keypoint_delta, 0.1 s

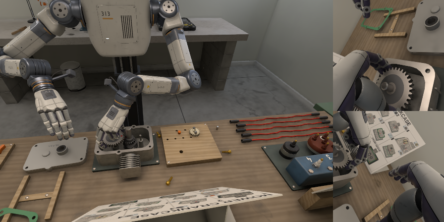R -336 436 424, 8 94 -33, 69 -29 -67, 96, tips 15 -12 123, 21 106 124, 4 106 125, -13 107 122, -28 104 102. L -192 507 454, -2 100 3, 59 -1 81, 76, tips 15 2 125, 23 -89 125, 6 -89 125, -10 -43 56, -22 -42 51. Base. Camera 604, 2 63 77, 100 -3 0

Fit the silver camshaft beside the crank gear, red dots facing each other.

R500500500t500500500i500500500r500500500 L500501501491500487509499511t501473500i497514500m501513498r500501499l500500500 B500500500
